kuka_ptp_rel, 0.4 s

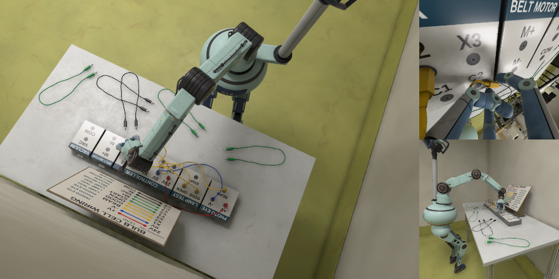R joints 33 55 66 -30 67 125, 399 -432 61, -45 -33 -83, -66 -50 56, 33, tips 0 29 102, 19 11 147, -19 11 147. Torso joints 269. Base. Camera 809 -206 1531, -31 8 -95, -9 99 11

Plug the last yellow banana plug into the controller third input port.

GRIP(4.8)
SET_index({index_x -18.7, index_y -10.6, index_z -9.3})
SET_middle({middle_x 19.0, middle_y -10.5, middle_z -9.2})
